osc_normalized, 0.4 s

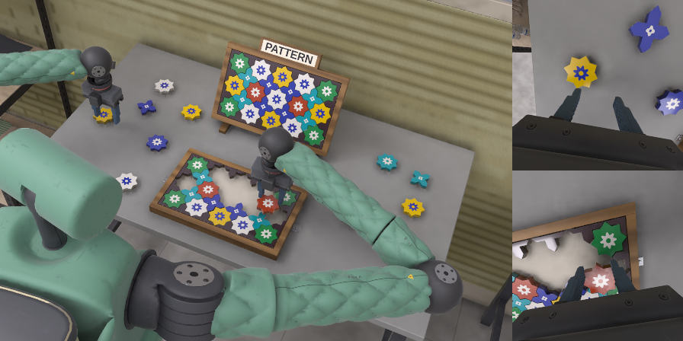R 580 -288 59, 0 -1 -100, -12 -99 1, 46. L 731 267 53, 0 0 -100, -17 -99 0, 59. Base. Camera -447 -474 1384, 63 14 -76, 27 -96 4

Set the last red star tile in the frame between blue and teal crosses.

[-0.013, 0.230, -0.028, 0.000, -0.002, -0.021, 0.32, 0.072, 0.225, -0.043, -0.006, 0.009, -0.126, -0.08, 0.000, 0.000, 0.000]
